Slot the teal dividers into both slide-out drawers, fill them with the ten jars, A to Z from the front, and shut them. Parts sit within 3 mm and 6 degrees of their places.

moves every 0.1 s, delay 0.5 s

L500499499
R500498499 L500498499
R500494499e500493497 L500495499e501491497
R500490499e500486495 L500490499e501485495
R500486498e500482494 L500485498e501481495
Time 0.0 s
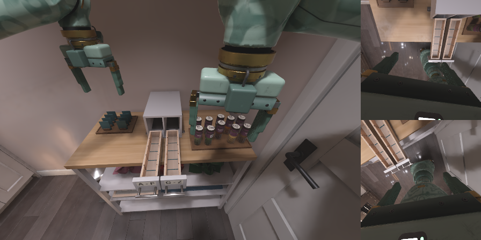C538 R523544292500600499599500484110e592503276 L439540336500600500599500484110e392509286 E509538

R500483498e499479494 L500482498e502479496
R500479499e499476493 L500479499e502477496
R500476500e498474492 L500476500e503474496
R500473500e498473492 L500473500e504472495
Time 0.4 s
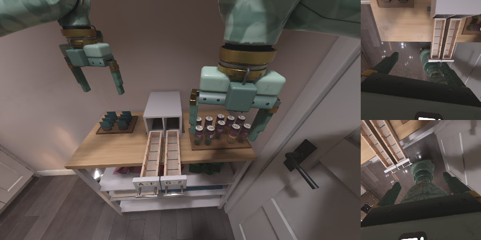C538 R523544293500600499599500484110e592503276 L439540337500600500599500484110e393508286 E509538

R500474499501500500500e498474493 L500474499501500500500e503474496
R500478499e499476494 L500477499e502477497
R500480499e499478495 L500480500e502478498
R501479500e499478496 L500480500e503478498
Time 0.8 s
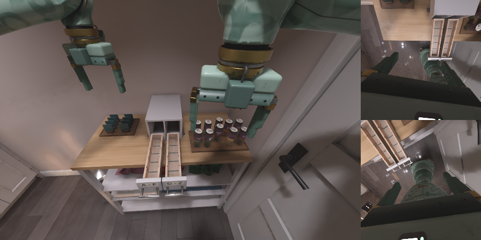C538 R524544295500600499599500484110e592500275 L439539339500600500599500484110e394505287 E509538

R501478500e499478496 L500479500e502477498
R500478500e498477496 L500478499e502477498
R500480500e498478496 L500479499e502478498
R500481499e499480497 L500481500e502480499
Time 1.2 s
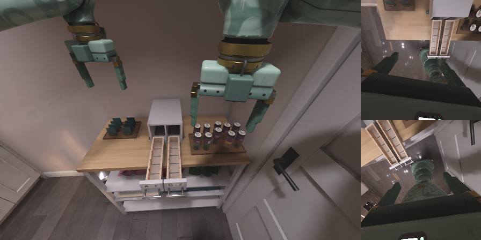C538 R524543298500600500599500484110e592500276 L440538342500600501599500484110e396505288 E509538

R500480500e499479497 L500480500e502479499
R500480500e499478497 L501480500e502478499
R500479499e499478497 L501479499e502478499
R500478499e498478497 L500478499e502478499
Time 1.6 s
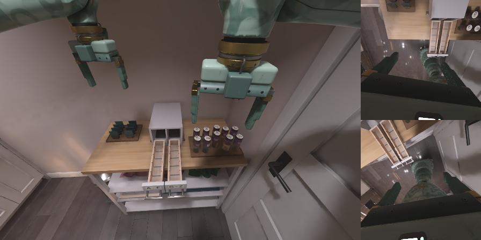C538 R524543300500600500599500484110e591498276 L440538344500600501599500484110e397503289 E509538

R500479500e499479498 L500479500e502479499
R500480500e499479498 L500480500e501480499
R500480500e499479498 L500480500e501479499
R500480499e499479498 L500480499e502479499
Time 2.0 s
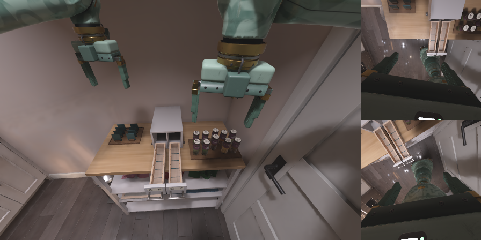C538 R525543302500600500599500484110e591499276 L441538346500600501599500484110e398504290 E509538

R500481499e499480498 L500480499e502480499
R500481500e499480498 L500481500e502481500
R501481500e499481499 L500482500e501481500
R501482500e500481499 L500482500499500500500e501481500
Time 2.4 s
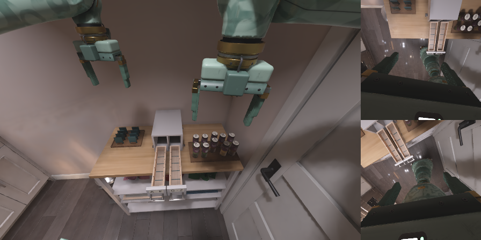C538 R525543303500600500599500484110e591499276 L441539347500600501599500484110e399504290 E509538

R500481500e499479499 L500480499e501480500
R500479499499500500500e499478499 L500479499e501479499
R500481499e499480499 L500481499e500480499
R500485500e500482500 L500485500e499483500
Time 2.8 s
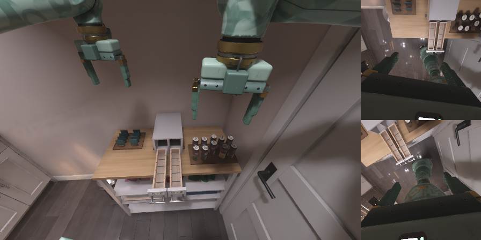C538 R525543304500600500599500484110e591498276 L441539348500600501599500484110e400503291 E509538

R500489500e501486501 L500490500e498486500
R500493500e501492500 L500494500
hold
hold
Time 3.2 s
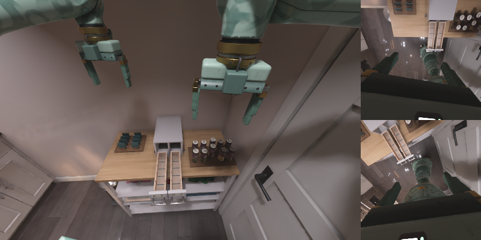C538 R525543304500600499599500484110e591497276 L441539348500600500599500484110e400502291 E509538

hold
hold
hold
B500501499
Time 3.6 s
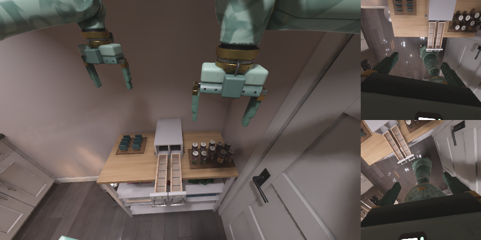C538 R525545305500600499599500484110e591498276 L441541349500600500599500484110e400503292 E509538

B500504493
B500509484
B500516473
B500522463
B500527454
B501532446
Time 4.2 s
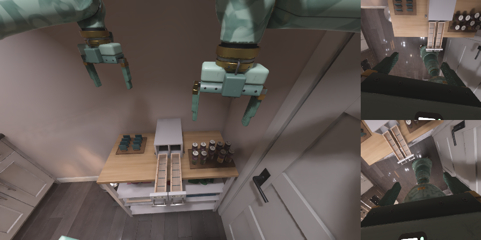C538 R525545305500600499599500484110e590498276 L441541349500600500599500484110e400503292 E509538

B501536439
B501539433
B501542427
B502544425
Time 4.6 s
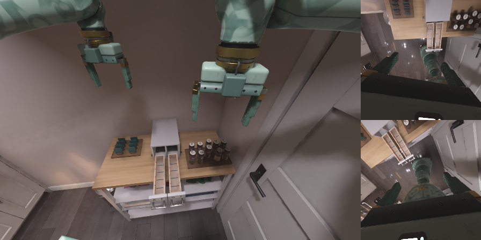C538 R525545305500600499599500484110e591498276 L441541349500600500599500484110e400503292 E509538

B502546422
B502546422
B502545423
B502544426
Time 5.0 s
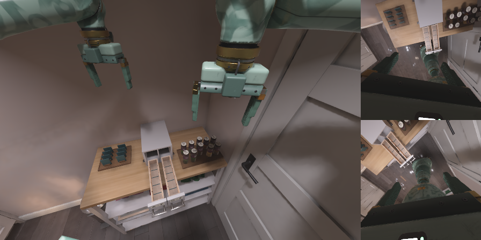C538 R525545305500600499599500484110e591498276 L441541349500600500599500484110e400503292 E509538

B502542429
B501539433
B501535439
B501531447
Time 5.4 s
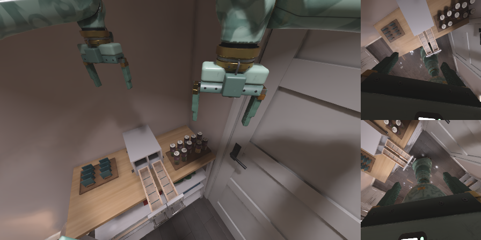C538 R525545305500600499599500484110e590498274 L441541349500600500599500484110e400503295 E509538

B500526455
B500521465
B500515475
B500509484
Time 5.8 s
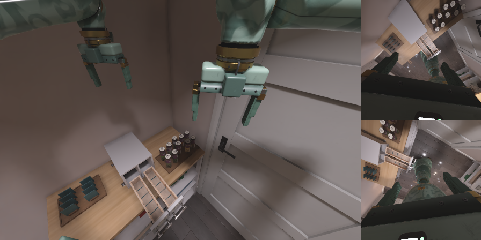C538 R525545305500600499599500484110e591498276 L441541349500600500599500484110e401503292 E509538

hold
hold
hold
hold
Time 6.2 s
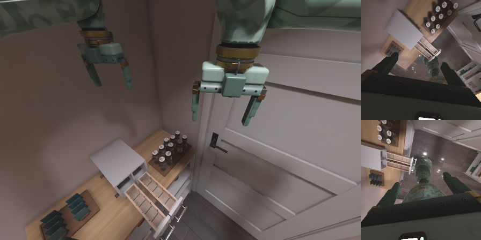C538 R525545305500600499599500484110e591498276 L441541349500600500599500484110e401503292 E509538

hold
hold
E510503
E534510
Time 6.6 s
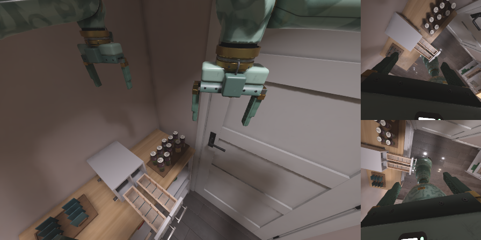C538 R525545305500600499599500484110e591498276 L441541349500600500599500484110e400503292 E509538

E562518
E579523
E574522
E550514
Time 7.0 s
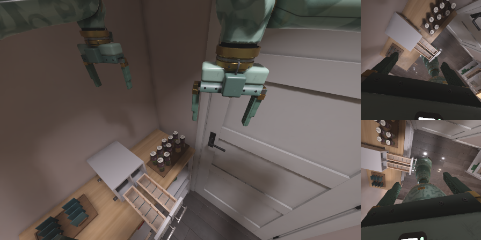C538 R525545305500600499599500484110e591498276 L441541349500600500599500484110e400503292 E510538

hold
hold
hold
hold
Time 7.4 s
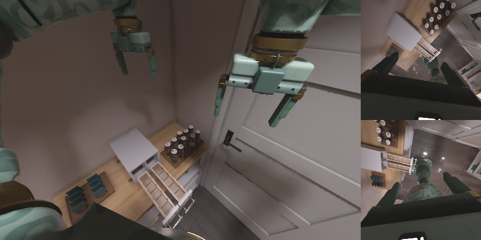C543 R545543297500600499591500459110e601496253 L474539361500600500592500460110e420501316 E524543

hold
hold
hold
L501500499
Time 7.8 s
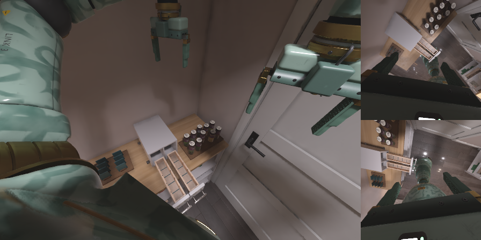C545 R553542291499600499585500448110e604495240 L492538364500600500586500449110e433500326 E532545

L503502499500501500500
L506505498500503500500
L509507497500504501500e505508505
L512509496500505501500e508511508
L515512495500506500500e508513508
L518515494500507500500e510516509
L520516493500508500500e512519510
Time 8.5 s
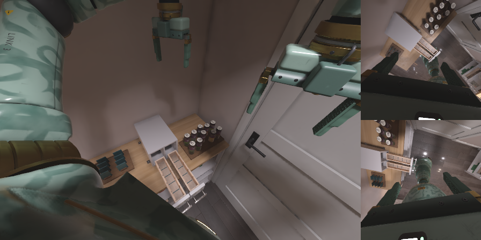C545 R553542291499600499585500448110e604495240 L493539363500600500585500447110e433501327 E532545

L521517491500508499500e512521510
L523520490500508498500e512525510
L524521489500509496500e514530511
L524522489499509495500e514533510
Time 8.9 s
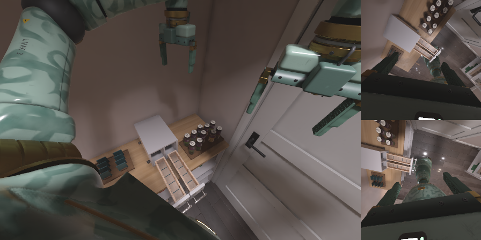C545 R553542291500600499585500448110e603495240 L500544361499600500579501439110e437507330 E532545

L523522489499508494500e511537508
L523522489498506493500e511539506
Re501501500 L521522489498505492500e510543504
L518522491498503490500e507547501
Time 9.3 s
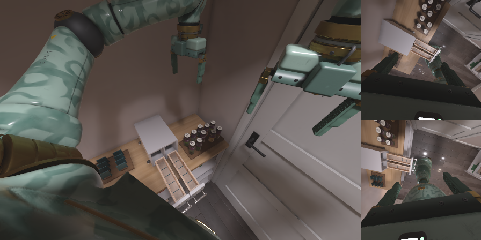C545 R553542291499600499585500448110e603495240 L510553358502600500571499429110e443517335 E532545

L515522493497501489500e505548498
L510523496496498489500e503551494
L504524499496495489500e500552490
L498525503496492489500e497552486
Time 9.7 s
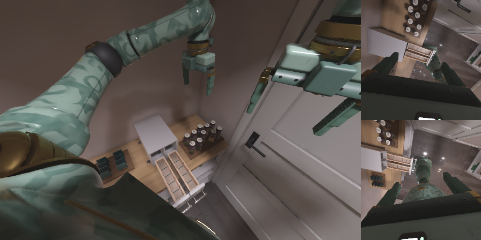C545 R553542291499600499585500448110e603495240 L519562354510599497563491423110e448534338 E532545

L491527507495489490500e495552481
L484531510495486491500e492551477
L475534513495483493500e488549473
L466538513494481495500e486546469
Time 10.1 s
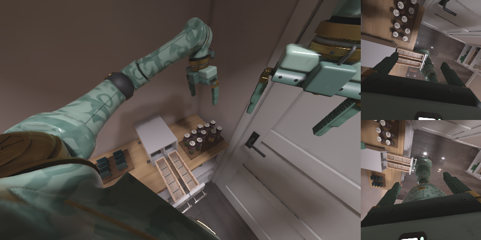C545 R553542291499600499585500448110e604495240 L525572351526596492561477424110e450557335 E532545

L458541512494480497500e484542466
L450545511494478500500e482538463
L441547507494477502500e480534461
L434547502494477504500e479529459
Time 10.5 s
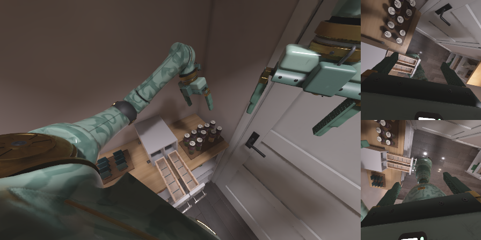C545 R553542291499600499585500448110e604495240 L520585355541591492569463438110e446580325 E532545

L429546497494476507500e478524458
L425543491494476509500e478519459
L423540485494478510500e478515459
L423535480494479511500e478510461
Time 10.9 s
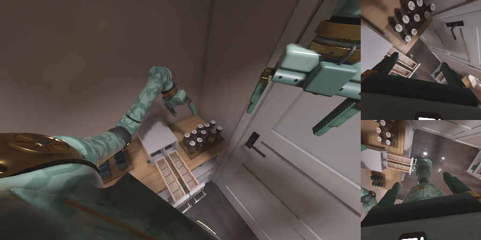C545 R553542291499600499585500448110e604495240 L496607360546589499585455471110e438597309 E532545

L424529476495480512500e479506463
L428523473495482512500e481504465
L434517472495484512500e483501469
L440512472495486512500e485499472
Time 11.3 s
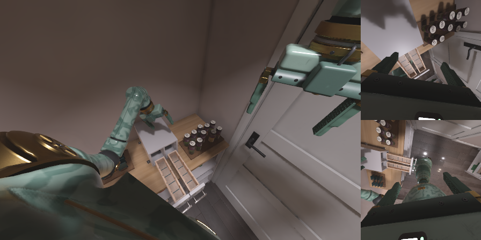C545 R553542291499600499585500448110e604495240 L464626357536593505593464507110e428606290 E532545

L447508473496488511500e487498476
L456505476497490509500e489497479
L465503480497492507500e491497484
L474501485498494506500
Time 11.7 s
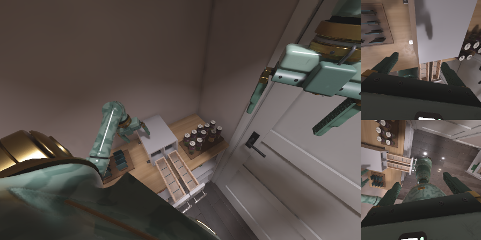C545 R553542291499600499585500448110e604495241 L435636347520598505592479533110e420608274 E532545

L485500490499497504500
L493500495499499502500
hold
hold
